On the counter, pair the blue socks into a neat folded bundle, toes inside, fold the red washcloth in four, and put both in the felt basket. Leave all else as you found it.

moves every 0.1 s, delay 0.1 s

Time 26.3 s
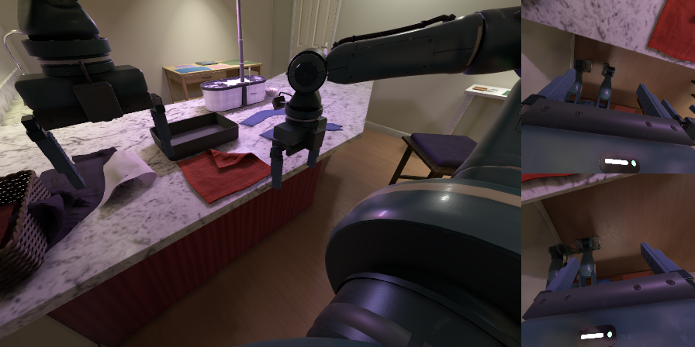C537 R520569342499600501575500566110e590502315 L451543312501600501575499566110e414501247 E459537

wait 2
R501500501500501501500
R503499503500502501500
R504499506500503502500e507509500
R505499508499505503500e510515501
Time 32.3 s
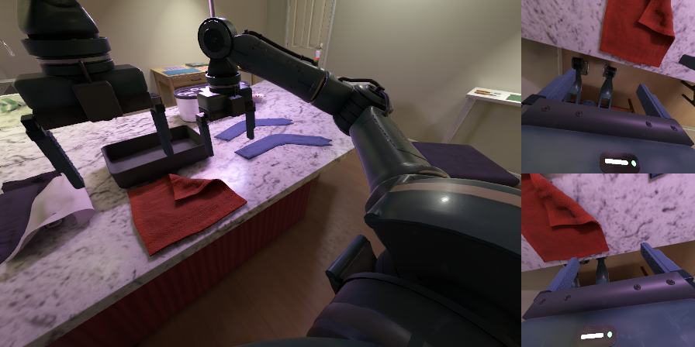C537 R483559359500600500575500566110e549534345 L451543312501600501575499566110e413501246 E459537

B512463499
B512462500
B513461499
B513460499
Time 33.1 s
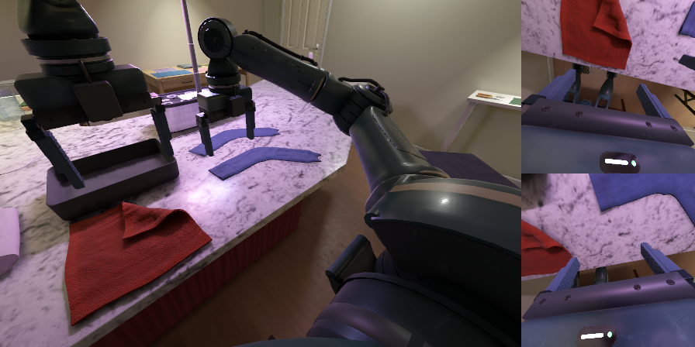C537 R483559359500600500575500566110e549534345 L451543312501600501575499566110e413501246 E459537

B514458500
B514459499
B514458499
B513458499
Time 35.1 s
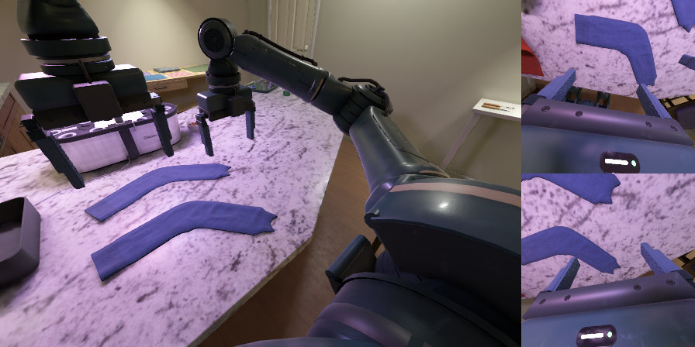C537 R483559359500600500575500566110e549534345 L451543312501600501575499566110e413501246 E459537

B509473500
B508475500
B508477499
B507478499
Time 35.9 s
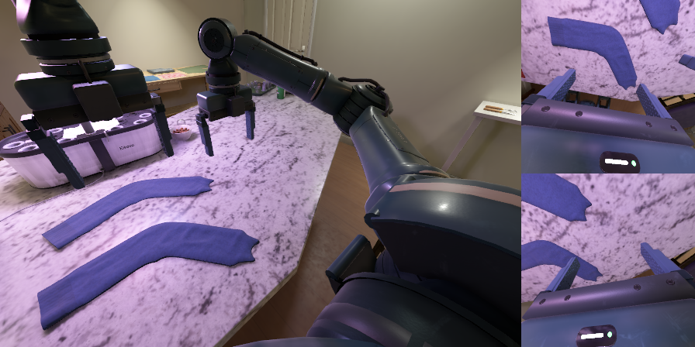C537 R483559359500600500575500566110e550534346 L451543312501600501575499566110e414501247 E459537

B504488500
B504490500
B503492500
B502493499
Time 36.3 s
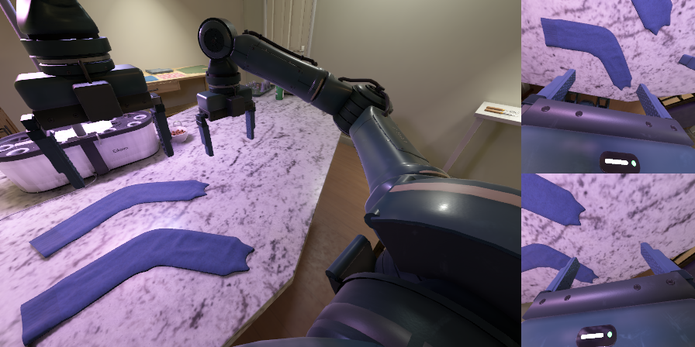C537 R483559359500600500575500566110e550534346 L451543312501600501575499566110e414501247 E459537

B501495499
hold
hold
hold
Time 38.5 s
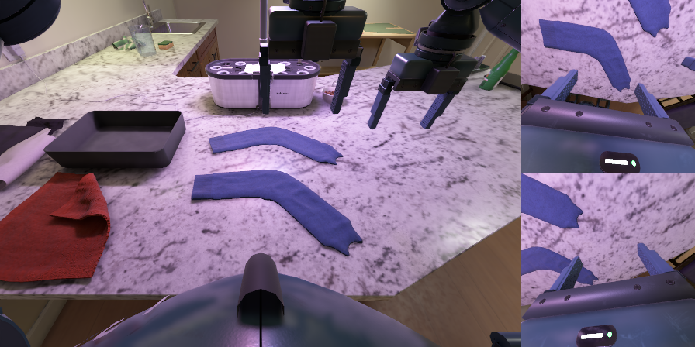C546 R572558341500600500600500497095e615531287 L517542328501600500600499501098e447499302 E500546

R482520515501513500460e489497511 L468531532500493500460
R480521516501513500460e487502513 L467532533500493500460
R480521516501513500462 L467532533500493500460
R481521516500513500500 L467532533500493500467
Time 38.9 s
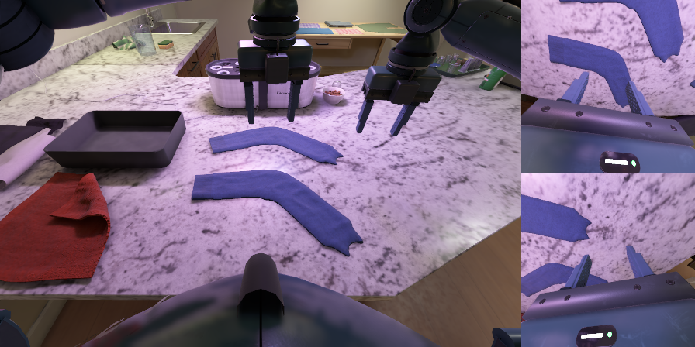C546 R565565347500600500598500479059e611529291 L504554340501600500599499511062e438505305 E500546

R481521516500513500500 L467532533500493500500
R481521516501513500500 L467532534500493500500
R480521515501512500500 L467532533500493501500e491517504
R480520515501512500500 L467532533500493501500e494516504
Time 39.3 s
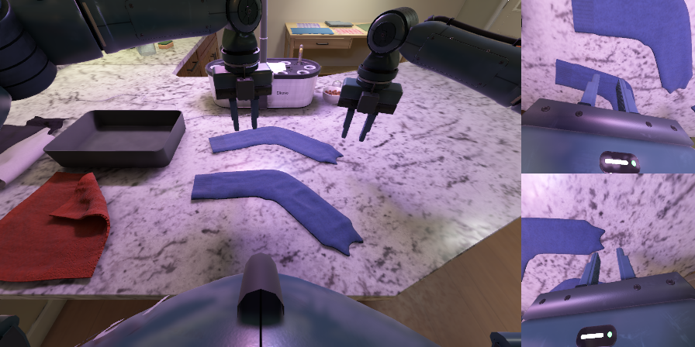C546 R557574354500600500592500461030e604531297 L490568355501600500598499521030e431514308 E500546

R481520515501511500500 L468530532500494500500
R483518514500510500500 L471528530501495500500
R487514511500507500500 L478522522501496500500
R492508507501504500500 L487514515
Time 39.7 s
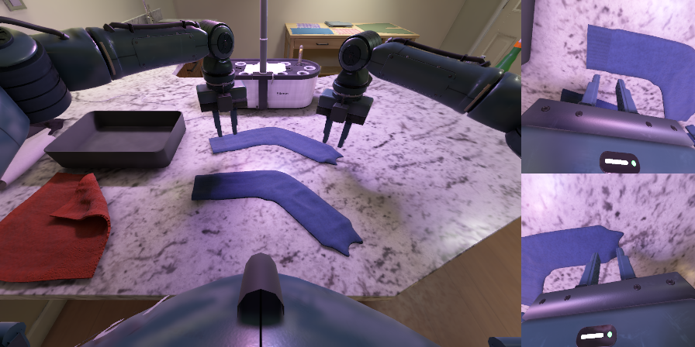C546 R549583360500600499584500446030e596535303 L477581368500600499595500530029e429522310 E500546

R497504503501502500500 L494506507500499500500
R499502501500501500500
hold
hold
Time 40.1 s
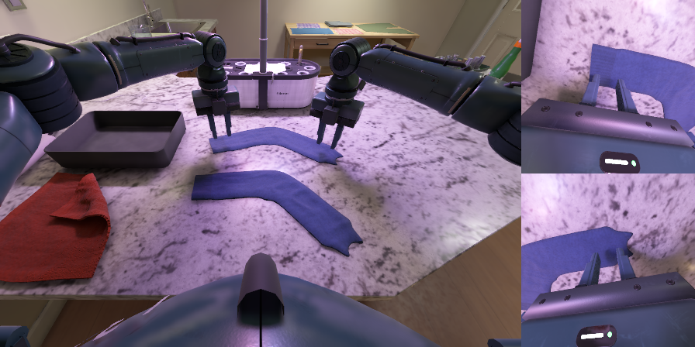C546 R546585362500600500582500442030e593536304 L473585372500600500595500532029e430525311 E500546

hold
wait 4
R500502500 L500502501
R499506500500501500500 L498506503500501500500
R498512500 L497512504
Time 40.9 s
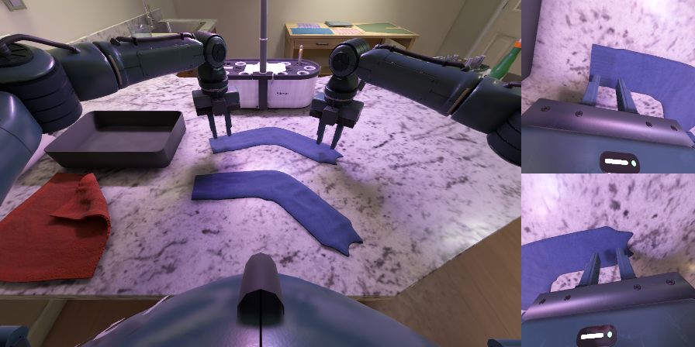C546 R546586362500600500582500442030e593536304 L473586372500600500595500532029e430526311 E500546

R498516501500502500500 L496516505500502500500
R498516501 L496516504
R499513500 L498513502
R500509500 L500509500
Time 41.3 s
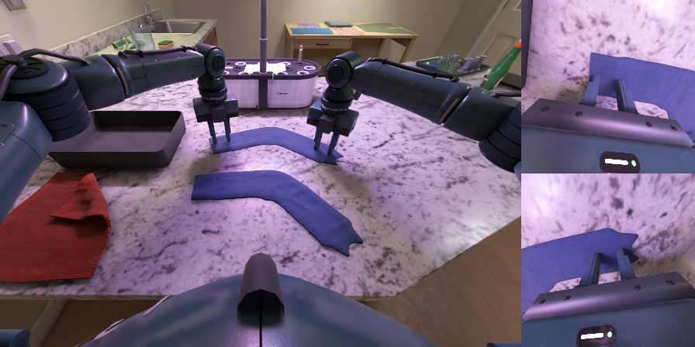C546 R545592362500600500580500440030e593539304 L471592374500600500595500530029e430529311 E500546

R501506500 L500506500
L500505500
L500505501
hold
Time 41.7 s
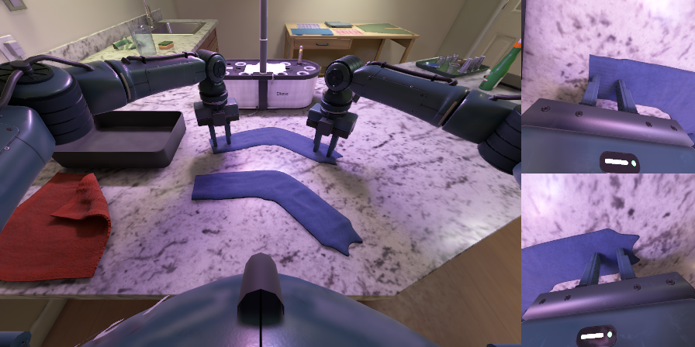C546 R545593363500600501580501440030e593540305 L471594374500600500595500530029e430531312 E500546

hold
R500506500499500499490 L500505500500500500490
R500506500499500499490 L500505500500500500490
R501506500499500500490 L500505501500500500490
R502505499499500500490 L500504501499500500490
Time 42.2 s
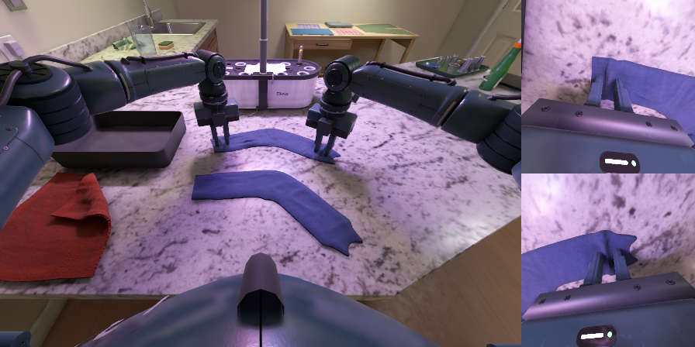C546 R545593363500600501580501440017e593540305 L471594374500600500595499530019e430531312 E500546

R502505499499500499491 L500504500499500501492
R501504500499500499495 L500503500500500500495
L500503500500500500500
R501503500
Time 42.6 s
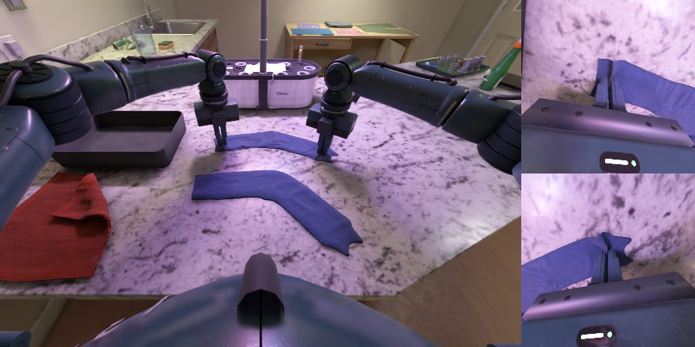C546 R545593362500600500580500440004e593540305 L471594374500600500595499530004e430531312 E500546

L500502500
R501502500 L500501500
L500501500500500500490
hold
hold
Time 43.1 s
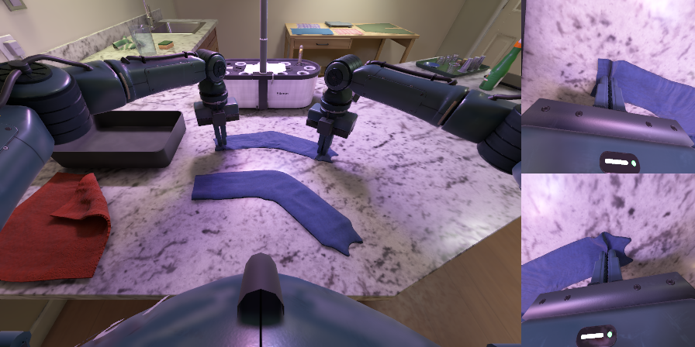C546 R545593362500600500580500440004e593540304 L471594374500600500595500530003e430531311 E500546

hold
R501493498 L499492499
R501483495 L499481496
R500469488 L500466489
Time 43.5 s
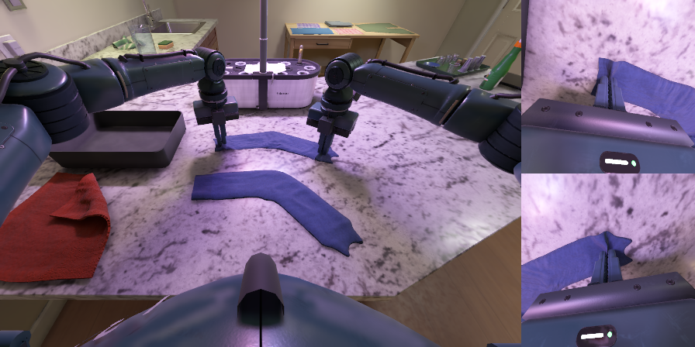C546 R545591362500600500580500440004e593540304 L471592373500600500595500530003e429530311 E500546

R499461479 L501458481499501501500
R499467465500504500500 L503465475499504501500e487475492
R498477453500508500500 L507477471499507500500e485480491
R498486446500509500500e526492482 L508487469500508500500e484487492
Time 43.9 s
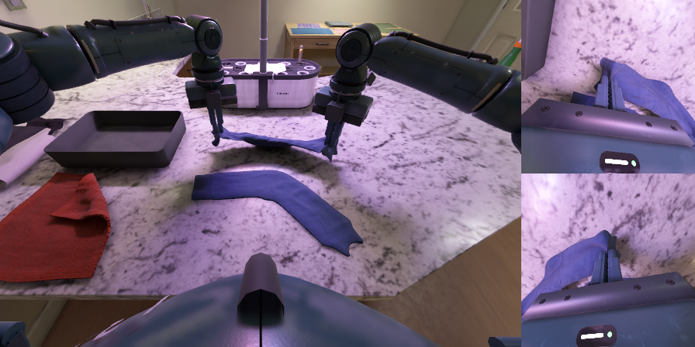C546 R545577350500600500578500438004e598534301 L472577365500600500596500526003e424521309 E500546

R497490444500508500500 L508491469500509500500
R496495443499508500500 L506495468499509500500
R495499444499509500500 L504499468499508499500
R493508451499507500500 L500508466496506490500
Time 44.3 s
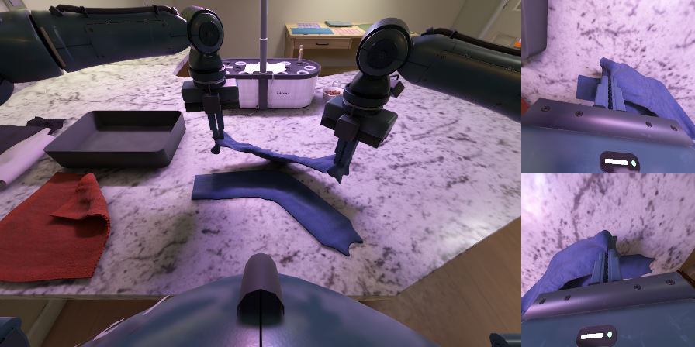C546 R544573327500600501570500429004e608532294 L475573352500600500599500514003e417517305 E500546

R490516457499505500500 L497516464492505481500
R488524465499504500500 L492523467489504476500
R489527473499503501500 L491525473489503476500
R491527479e498508502 L491525479491502478500e467528480
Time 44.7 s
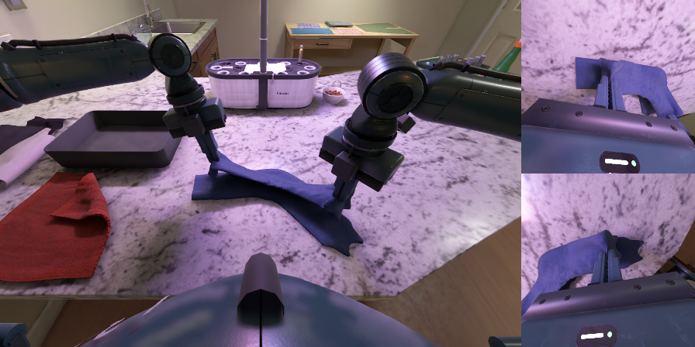C546 R540580310501600501564500424004e611534291 L473580338526596488596475508003e402524299 E500546

R493524483 L493522484492501482500e475523482
R495518488500500500500 L495516489494500487500
R497513493 L497511493496500491500
R499506497 L499505497498500495500
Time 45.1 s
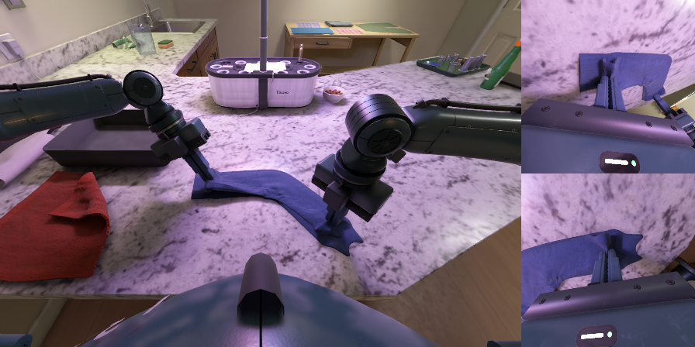C546 R537589304500600500564500423004e611538292 L471588331547586479588454511003e391534292 E500546

hold
R500500500
hold
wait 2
R497494503499498499500
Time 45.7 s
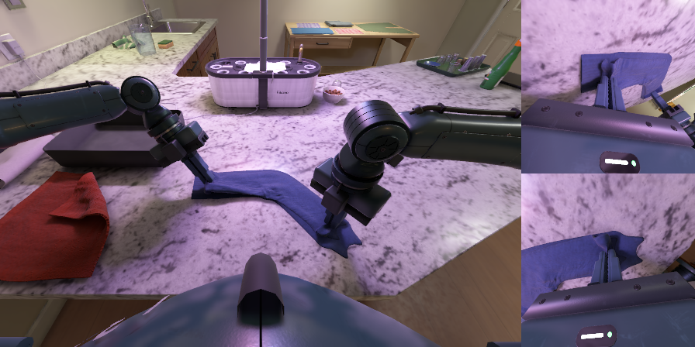C546 R537590303500600500564500423004e610538292 L470589331550584478587452512003e389536291 E500546

R493486507499496499500
R485477513498495498500
R478472518497493497500
R472474524497492496500
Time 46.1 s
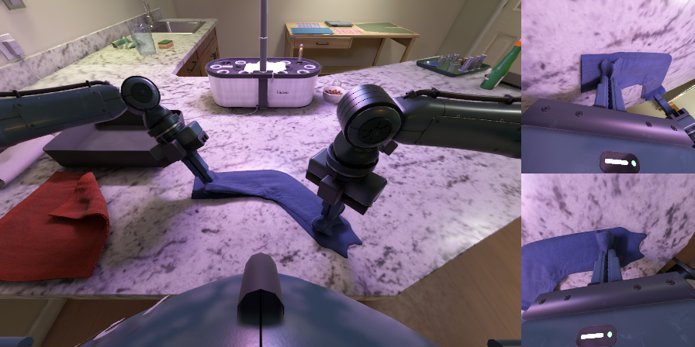C546 R534584306502600498567497426004e606536296 L470589331549584478587452512003e389536291 E500546

R469480527497492496500
R467488528497493497500
R466495529497493497500e458486517
R466505529497493497500e457485514
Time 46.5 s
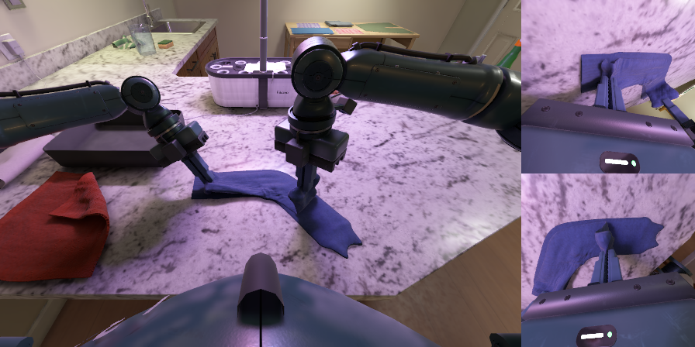C546 R521575317507600493575490435004e589531305 L471589331549584478587452512003e389536291 E500546

R467512529498492497500e456494512
R470522526498492498500e460508510
R474527523498492499500e466512507
R482525516498494500500e474513505
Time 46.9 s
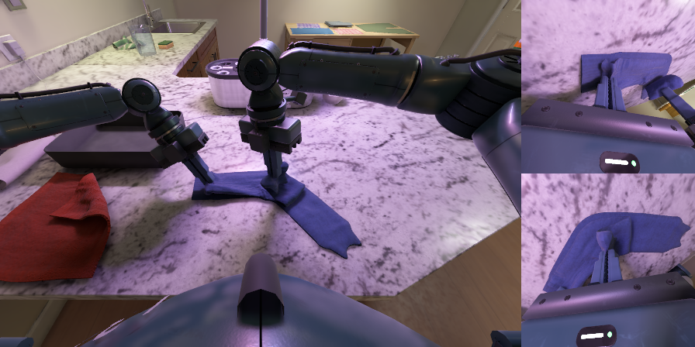C546 R507581328512599490581484444003e571529311 L471590331549584478587452512003e389536291 E500546

R489518510499496500500
R496511505
R499504502501499500500
hold
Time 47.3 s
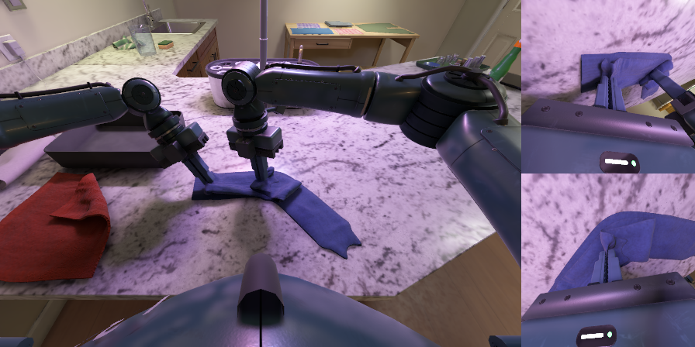C546 R501589333514598488585482450003e563533312 L471589331549584478587452512003e389536291 E500546

hold
hold
hold
R500500500500500500527
R500499500
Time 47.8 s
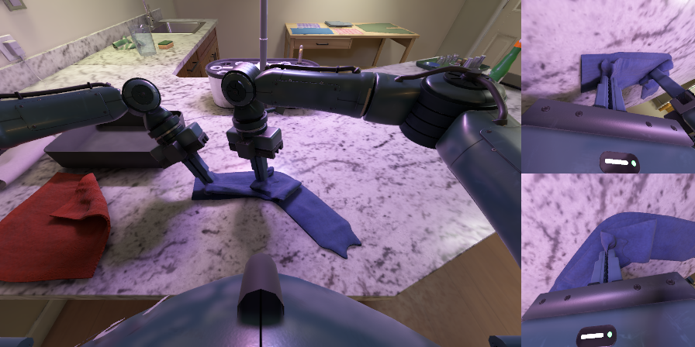C546 R501589333514598489585483450003e563533312 L470589331549584478587452512003e389537291 E500546

hold
R500497500
R500490500
R501481499501501501500
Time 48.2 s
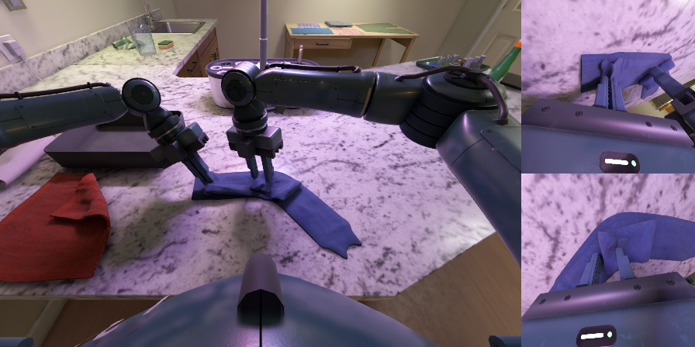C546 R501588333514598489585482450031e563533312 L470590331549584478587452512003e389537291 E500546

R509474493504503504500
R519472484506505507500
R533484472506509507500
R543499462504512504500
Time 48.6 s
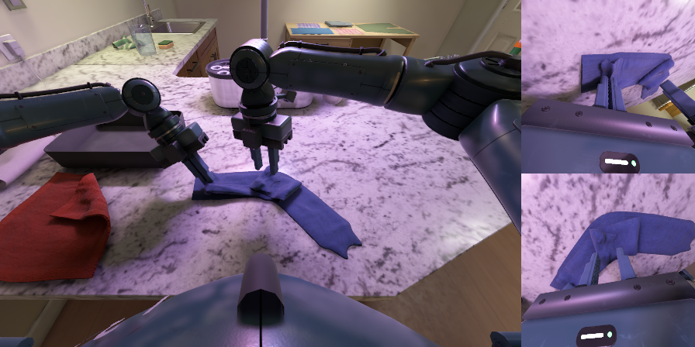C546 R505578330508599494584490446030e572529311 L471590331550584478587452512003e389537291 E500546

R549506458502513502500e559502478
R549506458502513502500e556501473
R546511459501512502500e552506470
R541517463501510502500e548509468
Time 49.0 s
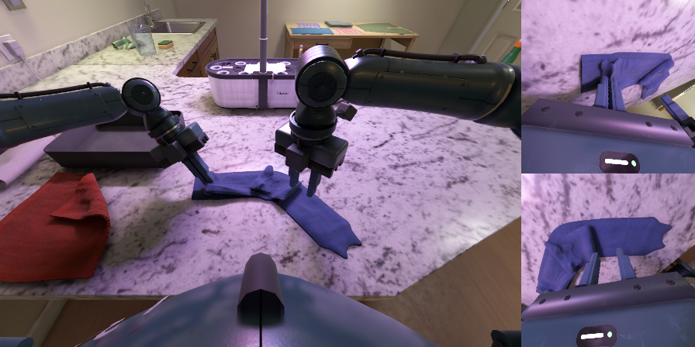C546 R524579314503600499573497432030e596529302 L470589331550584478587452512003e389537291 E500546

R531518473500507501500e535510474
R520514483500504501500
R509507492
hold
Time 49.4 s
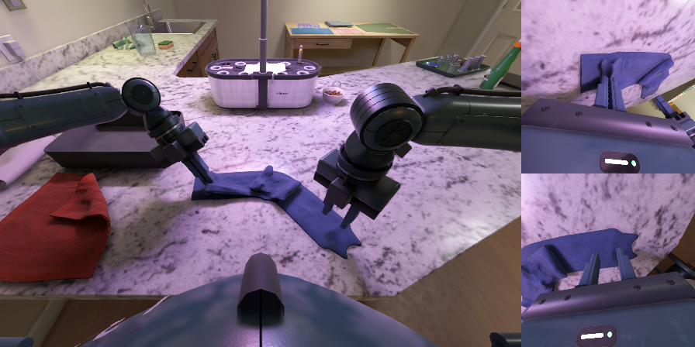C546 R538585302500600501565500424030e612533291 L470589331549584478587452512003e389536291 E500546

hold
hold
R499503499
R497507498
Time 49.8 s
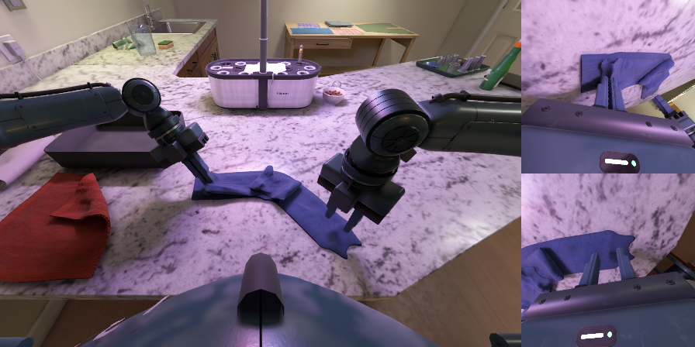C546 R539586301500600500565500424030e613533290 L470590331549584478587452512003e389537291 E500546

R496511497
R496514497
R497515498
R498512499
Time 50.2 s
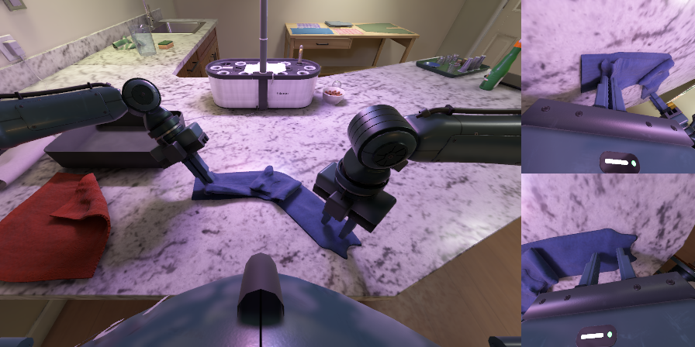C546 R537591300500600500565500424030e611535291 L470590331549584478587452512003e389537291 E500546

R500508499
R500505500
hold
hold
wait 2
